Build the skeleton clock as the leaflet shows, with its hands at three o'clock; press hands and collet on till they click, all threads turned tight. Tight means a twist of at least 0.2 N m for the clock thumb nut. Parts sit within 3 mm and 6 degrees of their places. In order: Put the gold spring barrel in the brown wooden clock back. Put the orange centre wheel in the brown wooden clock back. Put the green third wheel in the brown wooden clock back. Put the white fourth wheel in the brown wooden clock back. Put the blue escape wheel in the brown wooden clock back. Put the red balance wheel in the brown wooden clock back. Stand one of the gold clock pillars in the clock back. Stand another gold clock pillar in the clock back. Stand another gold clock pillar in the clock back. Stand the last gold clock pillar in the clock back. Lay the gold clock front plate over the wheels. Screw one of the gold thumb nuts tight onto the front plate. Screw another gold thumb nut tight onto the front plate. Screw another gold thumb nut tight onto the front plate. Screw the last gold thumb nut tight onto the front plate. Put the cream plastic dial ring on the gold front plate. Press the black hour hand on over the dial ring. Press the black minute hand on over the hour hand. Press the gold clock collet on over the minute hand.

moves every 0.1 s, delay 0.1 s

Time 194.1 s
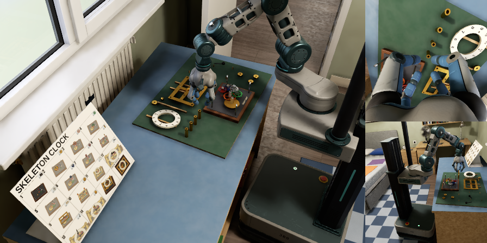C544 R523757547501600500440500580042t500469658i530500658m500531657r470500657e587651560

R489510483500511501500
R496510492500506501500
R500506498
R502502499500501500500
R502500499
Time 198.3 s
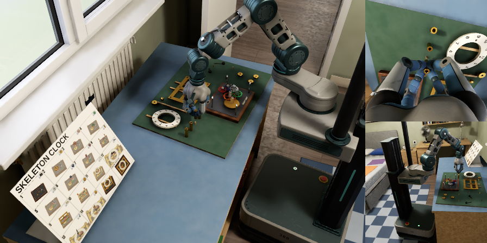C544 R519764538500600500452500588007t500488657i513500657m500515657r487500657e578654553

R535476524500505500500
R540482528500505499500
R542484529500505499500
R542485529500505499500
R542485528500505499500
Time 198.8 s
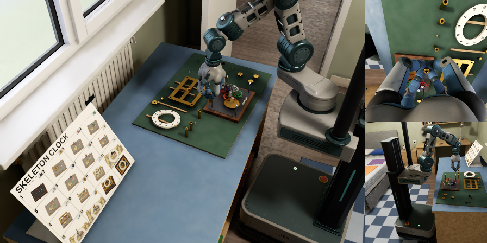C544 R536751551500600500460500592007t500488657i513500657m500515657r487500657e599646563

R542485528500505499500
R542484528500504499500
R542484529500505500500
R542485529500505499500
R542485529500505499500
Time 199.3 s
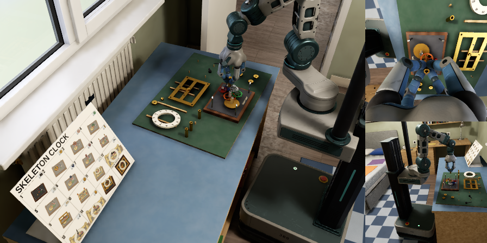C544 R557743567499600500468500595007t500488657i513500657m500515657r487500657e625642572

R541486528501505499500
R540492527501505499500
R537502525500504499500
R526517517500504499500
R515527509501504500500
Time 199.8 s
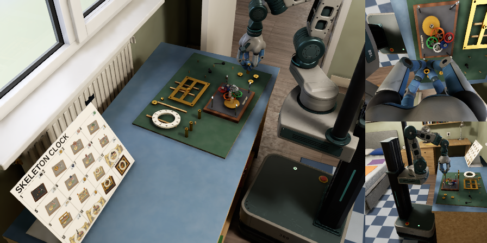C544 R578738582500600500476500597007t500488657i513500657m500515657r487500657e647643574

R506526503501503500500e472497507
R503517500e473498508
R503508499
R500503498500500500500
hold
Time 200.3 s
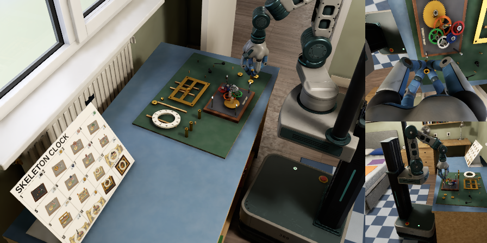C544 R582748585500600500481500598007t500488657i513500657m500515657r487500657e645642575

hold
R501503498
R501506498501500501500
R500508498502500501500
R501508497t500509495i483501490r517501490
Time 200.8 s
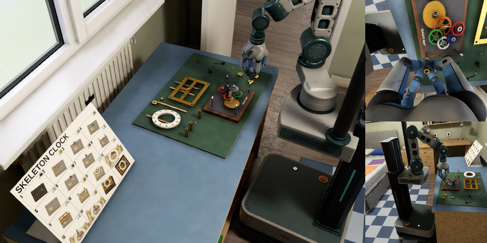C544 R581750584500600500481500598007t500488657i513500657m500515657r487500657e643642575

R500508498i483501490m500483490r517501490
R501509499i483501490r517501490
R501514499i483501490r517501490
R502519498i483501490r517501490e473506505
R501522498i483501490r517501490e471508506
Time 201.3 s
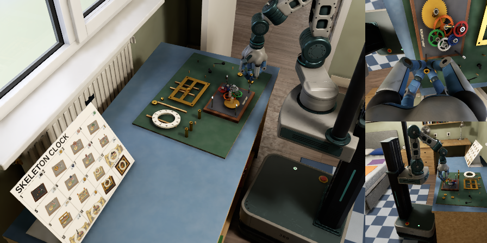C544 R581755584500600502481498598008t500488657i513500657m500515657r487500657e639642576

R502524499i483501490r517501491e469508505
R500523499i483501490r517501490e469507506
R501521499i483501490r517501490e470508505
R501515498i483501490r517501490e475507505
R501510498i483501490r517501490e480507504
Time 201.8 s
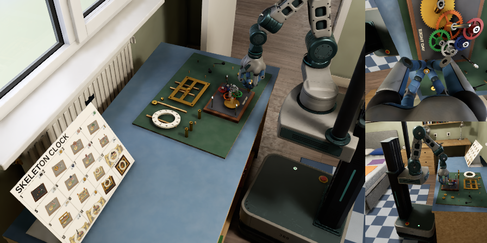C544 R581767584500600502481498598007t500488657i513500657m500515656r487500657e630645577

Ri483501490r517501490
Ri483502490r517502490
Ri483502490r517502490
Ri483502490r517502490
Rt500507497i487501493m500487493r513501493
Rt500502499i495500498m500496498r504500498
Rt500499500i501500500m500501500r499500500
Rt500497500i503500500m500503500r497500500
R501502499t500496500i504500500m500504500r496500500
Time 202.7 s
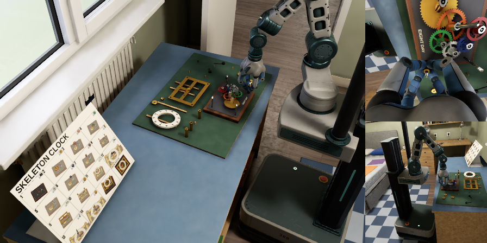C544 R581769584499600502481498598010t500487657i514500657m500516657r486500657e628645577

hold
hold
Rt500498500i502500500m500499500
R501499499t500498500m500499500r499500500
R501494499
R502487499t500498500i501500500m500501500
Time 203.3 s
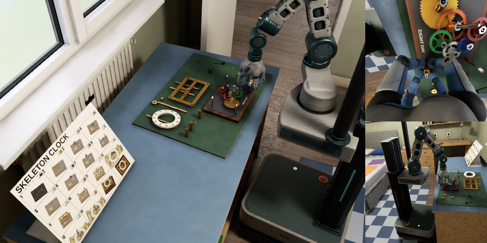C544 R581769584500600502481498598017t500482657i518500657m500519657r482500657e628645577

R502477499
R500467498
R496461495
R491460490500501499500
R480471481
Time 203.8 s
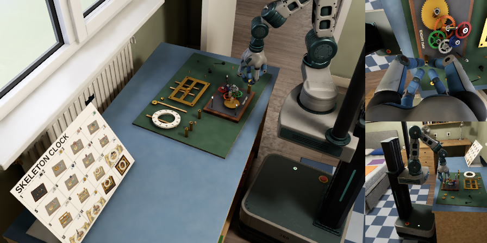C544 R580755583499600502481498598020t500481657i519500657m500520657r481500657e639643576

R469485471500501499500
R462499465
R461506464500501500500
R461510464
R461510464499501501500
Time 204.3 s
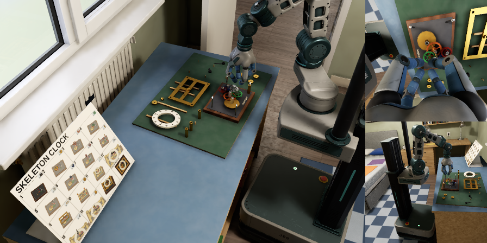C544 R564748569500600502482498598020t500481657i519500657m500520657r481500657e628643574

R461510463499501501500
R461510464
R461510464500501501500e448518483
R461510464
R463510464499501501500
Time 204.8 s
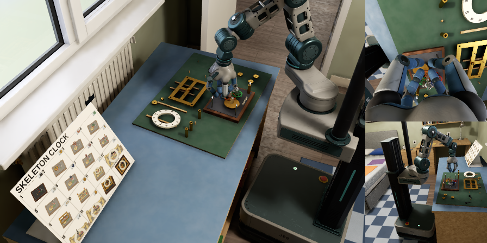C544 R543753550500600501484499599020t500480657i519500657m500520657r481500657e604648565

R461511464499501501500
R461510465
R462509465500501501500
R464509467
R468509470499501501500
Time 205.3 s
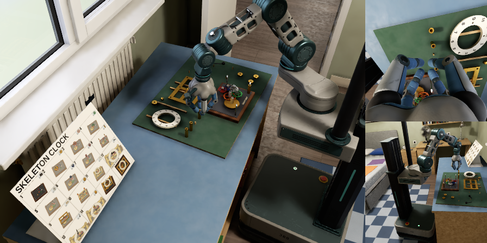C544 R522758532501600501486500599020t500480657i519500657m500520657r481500657e583656553

R478506478
R487504487
R495502494500500501500
hold
hold
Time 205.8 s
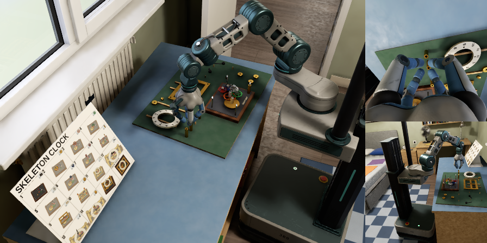C544 R511761522500600500487500599020t500480657i519500657m500520657r481500657e573662546

hold
hold
R499506497t500497500i503500500m500502500r497500500
R497513494
R496522493e481521496
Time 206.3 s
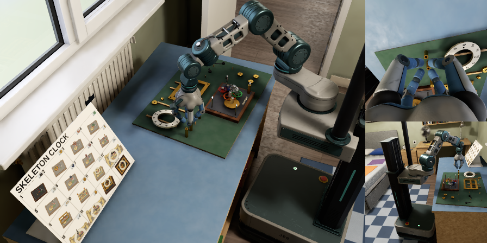C544 R510762521500600500487500599021t500480657i520500657m500520657r481500657e573663546

R497527494
R499525497
R501519498
R502511499
hold
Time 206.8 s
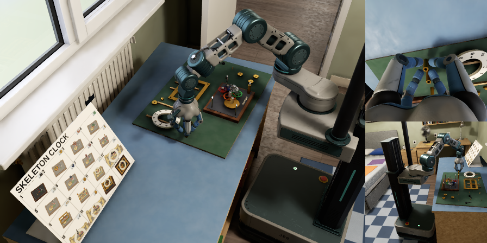C544 R508773519500600500487500599025t500478657i522500657m500522657r478500657e568669543

hold
hold
Rt500503500i496500500m500496500r504500500
hold
Rt500503500i496500500r504500500
Rt500504500i496500500m500496500r504500500
